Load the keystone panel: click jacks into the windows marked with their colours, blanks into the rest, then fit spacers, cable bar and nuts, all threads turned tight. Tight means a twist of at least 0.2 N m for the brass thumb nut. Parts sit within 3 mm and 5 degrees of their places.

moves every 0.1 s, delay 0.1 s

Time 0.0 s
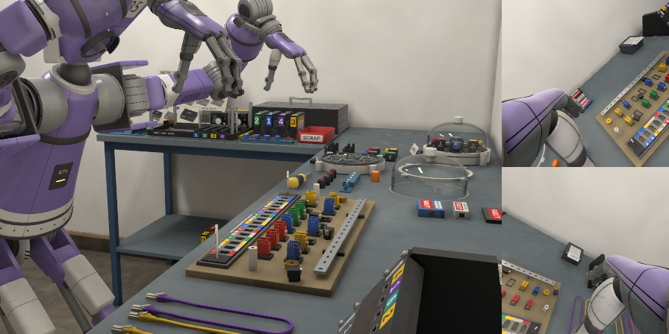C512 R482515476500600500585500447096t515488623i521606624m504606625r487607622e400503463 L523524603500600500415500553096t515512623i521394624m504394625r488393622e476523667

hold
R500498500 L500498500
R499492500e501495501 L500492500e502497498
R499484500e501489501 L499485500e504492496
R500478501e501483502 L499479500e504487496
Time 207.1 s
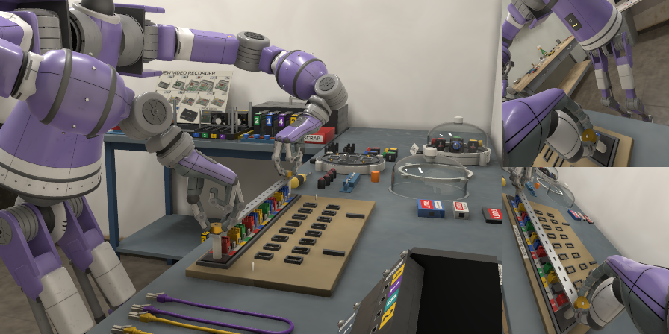C512 R485573481505600501598495520016t516531624i524563625m507561625r489543556e397498443 L523573587495600497590506544016t514469624i523437626m507438625r489458556e500502645

R500500502499538499500 L500499500501535500500
R500500502499544499500 L500500500500541500500
R500500502500551500500 L500500500500548500500e509495468
R501500502500554500500 L500499499501551499500
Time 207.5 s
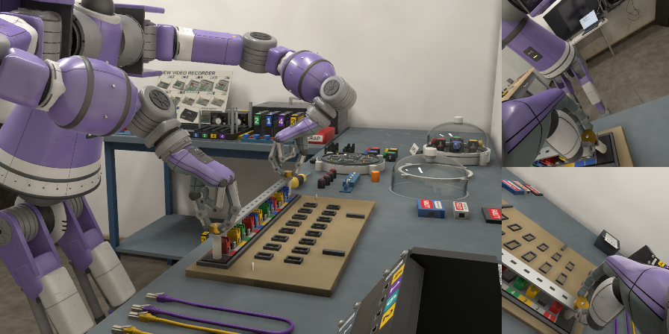C512 R484573481505600498591495458016t516531624i524563625m507561625r489543556e403503443 L523573587494600500599506486016t513469624i523438626m507439625r489457556e504503632

R501499502499554500500t502515496m499492497e558517517 L499499499501550499500t501485495i499509497m499507497
R501499502499548500500t501507498i499496499m500497499 L500500500500544500500t500493498i500504499m500503499
R501499502499540501500t501500500i500501500m500501500 L500499500500537500500t499500500i500499500m500499500e502492491
R500499501499525501500t502499500i500502500 L500499500500523500500t500501500
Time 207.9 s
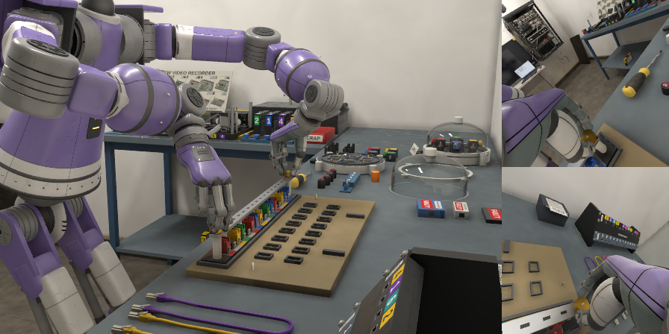C512 R485573482503600496538495407017t513530624i524562625m506561626r489543556e425510449 L523573587496600504566505425017t514470624i524437626m506439625r489457556e507500623

R500500501499510501500t502499500i500503500m500501500 L500500500500509500500t500501500i499498500m500498500
R500500501t502499500i500503500m500502500 Lt500502500i500498500m500497500
Rt501497500i500504500m500504500 Lt500503500i500496500m500496500
Rm500504499 Lt500504500i500496500m500494500r500502504
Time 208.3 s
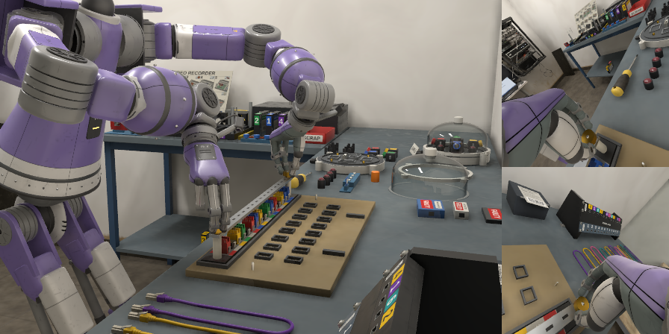C512 R485573482502600495523495403022t515528624i524566625m507564626r489543556e431512452 L523573587497600504554505416022t513472624i523434626m506436625r489457556e507498622

Rm500504499r500499502 Lt501503500m500496500r501503506
Ri500501500m500503500r500499505 L500500500500499500500r501503507
R500500500498490499500 L500500500501491501500t501500500r500501506
R500501500496476498500r501499505e484491491 L500501500503479503500t501500500r500500504
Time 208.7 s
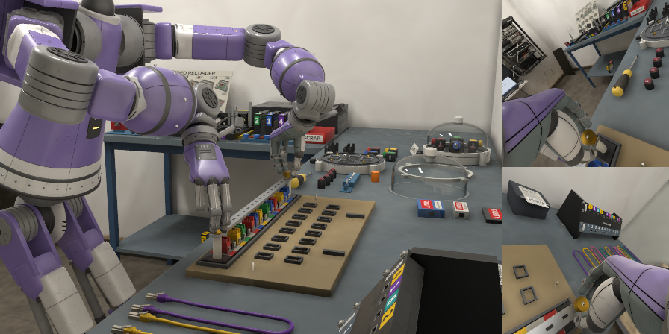C512 R485573482502600494525494403028t515525624i524568625m507569625r489542559e431512452 L523573587497600505557505418029t514475624i523431626m506431625r490460562e507498622

R499501500497462499500i499501500r501499505 L501501500502467503500
R499501500499451500500r500499505 L501501500501458501500r500500501
R498501499500445500500r500499503e439481480 L500501501500453500500r500500501e497506519
R498500499501444500500 L500500502500452500500
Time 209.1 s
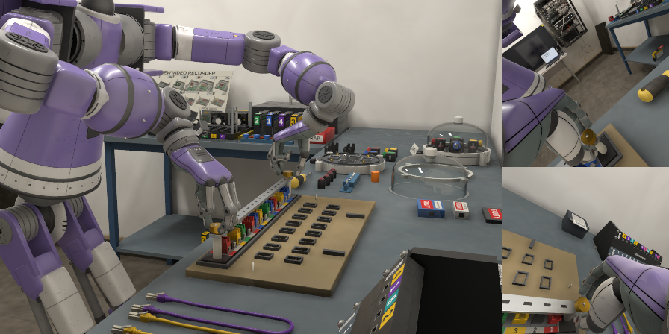C512 R485574482507600493576491436029t515525624i523569625m507569625r490541565e418508447 L523574587492600504590509458029t515475624i523431626m506431625r490460565e506502623

R499499500501449500500 L500499502500457500500
R499499499501457499500 L500500501500464500500e492500528
R500500498501461499500e481486499 L501500501499466500500
R500499498501466500500 L500500501499471500500
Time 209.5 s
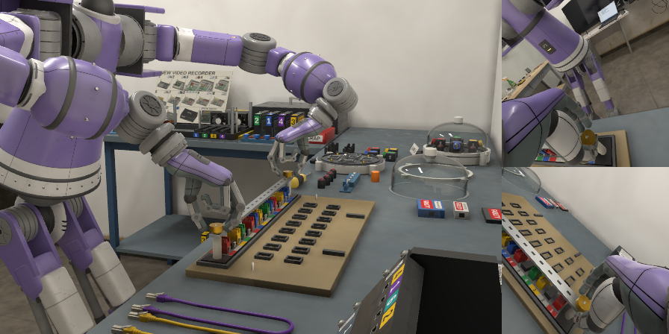C512 R484574482509600499600491502029t515525624i523569625m507569625r490540566e398501443 L523574587491600499598509519029t515475624i523431626m506431625r490460566e504503634

R501498499501474500500 L500500501500478500500
R501500499501477500500 L500500500500481500500
R501500499500478500500 L500500500499481500500
R501500499500478499500 L500500501499481500500
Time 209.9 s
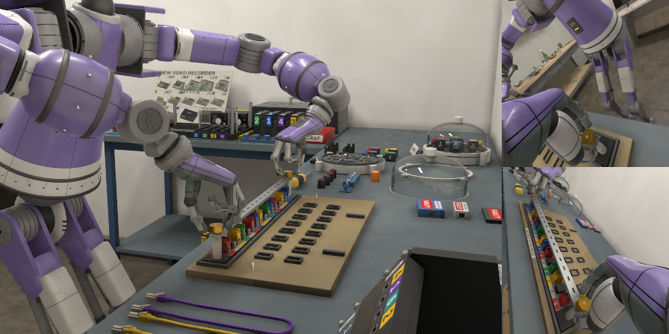C512 R484574481508600504591491541029t515525624i523569625m507569625r490540566e397496443 L523573587492600495585509551029t515475624i523431626m506431625r490460566e500503644

R500500499500476500500e506508500 L499500501500480500500e490496519
R500500500500472500500 L499500501500477500500
R500500501500470500500e512515501 L500500501500475500500
R501499501500470500500 L500500501499475500500
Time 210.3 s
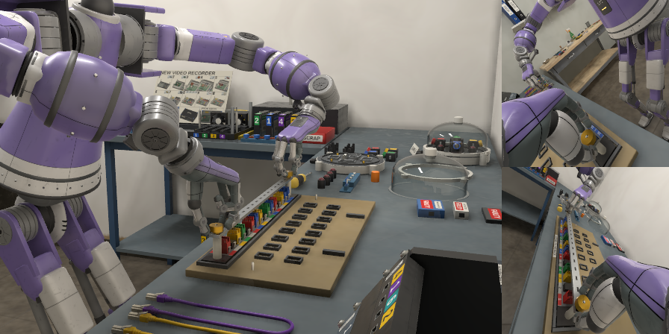C512 R485574481507600506569491572029t515525624i523569625m507569625r490540566e400498443 L523573587494600493564509577029t515475624i523431626m506431625r490460566e496502653

R501500501501469500500 L500500500499474500500
R501499500501469499500t500501500i500499500m500498500 L499500500500473500500t500497500i500504500m500502500
R500500500500479500500t500504500i500496500m500495500 L499500500500482500500t500495500i500507500m500505500
Rm500495500 Lt500495500m500505500
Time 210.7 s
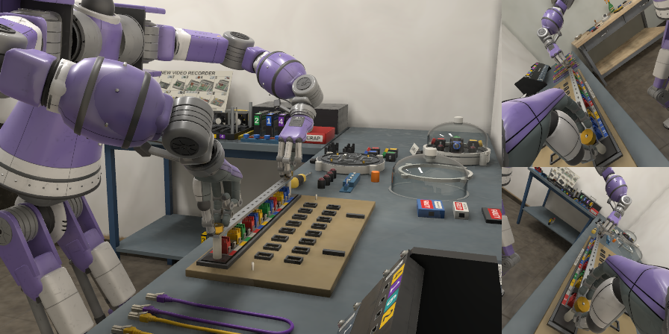C512 R485573481504599510531490594028t515525624i523569625m507568625r490540566e410502444 L523574587497600491531509595026t515474624i523433626m506432625r490460566e489502662

Rt500504500i500496500m500495500 Lt500495500m500505500
Rt500504500i500496500m500495500 Lt501493498i500505498m500503498r500500499
Rt500501500i500496500m500499499 Lt501484495i499509497m499506497r500500497
Rt500499500i500498500m500500499 Lt502481493i499510496m499507496
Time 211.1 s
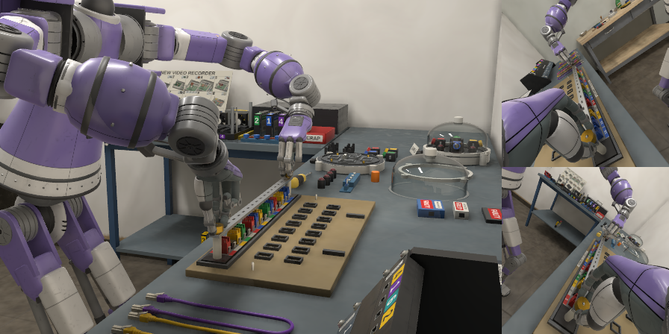C512 R485573481503600509529490595020t515529624i523564625m507563626r490540566e412503444 L523573587497600491529510595018t515470624i524437626m506436625r490460566e488501664

Rt501511497i499496499m499494498r500500499 Lr500500497
Rt502523492i499491497m499488496r500500497 Lt502481494i498510497m500508497r500500497
Rt502524491i499490496m499488495 Lt502479492i498512496m500509496
R500500500500501500500t502523492i499489496m500488495r500500497 L500499500500501500500t502477492r500500497
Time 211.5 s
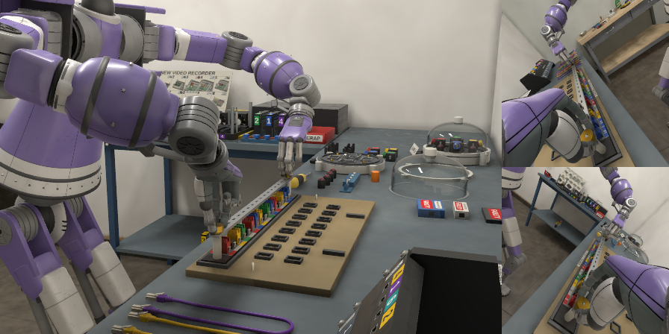C512 R485573481503600509529490595016t515531624i524562625m506562625r490540564e412503444 L523574588497600491529510595016t515469624i524438625m506437624r490460561e488502664

R500500500500511500500r500500497 L500499500500511500500t502478492m500508497r500499497e508498491
R500500500500524500500i498490497 L500500500500524500500t502480492i498511496
R499500500500531500500r500500497 L500500499500531500500t502480493r500499497
R499500499500533500500t504523492r500501497e475490497 L500500499500533500500t501482493i498510496m500507497r500499498
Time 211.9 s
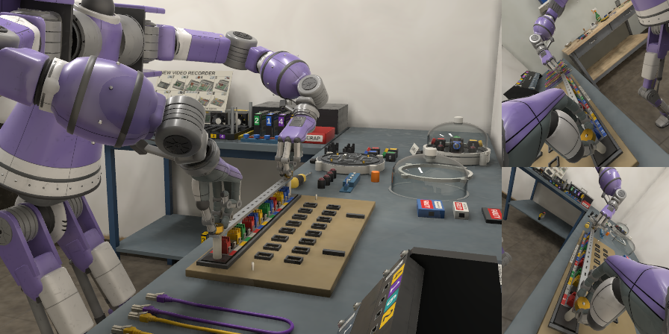C512 R485573481505600508551491586016t514531624i524562625m507562625r490540561e407502444 L523574588495600492551510586015t516468624i524438625m506437624r490459558e491502660

R499501499500533500500t506526490i497489496m498486494 L500499499500533500500t500481493i498511496
R499501500500531500500t506528489i497487495m498484493r500501498 L500499499500531500500t499480493m500507497r500499499e517500470
R499500500500528500500t507531486i497485494m499483492r500501498 L500499499501527500500t499479492i497512496m500508497r500499499
R499500500500526500500t506529488i498486495m500485493 L500499499501526500500
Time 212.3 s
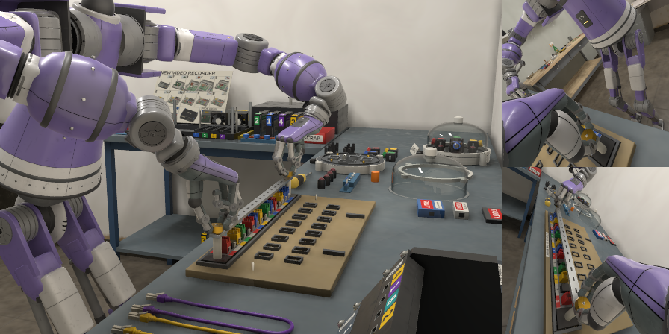C512 R484573482508600505584491554015t513532624i524562625m505562625r490541557e398498443 L523574587492600494584510554015t518468624i524438625m505438624r490458556e499503647

R499501501500525500500t506525491i498488496m500487494r500501499e491511501 L500500500500526500500t497479492
R499501501500527500500t508528489i497486495m498484493r500501499 L500500500500527500500t496478492m501508497
R500501500500532500500t510531487i497486495m498483492e497517502 L500499499501531499500e509497473
R500501500500534500500m499482491 L500500499501533499500
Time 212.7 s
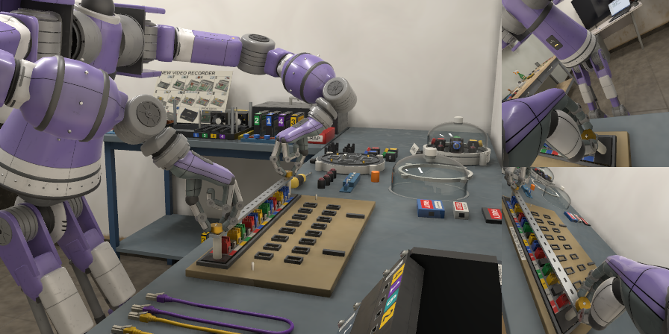C512 R484573482509600501598491517015t511532623i524562625m506563626r490543556e394501443 L523574587491600498598510516015t519468624i523438625m506438624r490457556e503504637

R500500500500540500500t511531486 L499500499500538500500t494480492m500507497
R501500500500547500500i497485494 L499500499500545500500e507495472
R501500500500545499500 L499499499500544500500t491481493i499512496m500506497
R500500500499538499500t513531486 L499499499501537500500
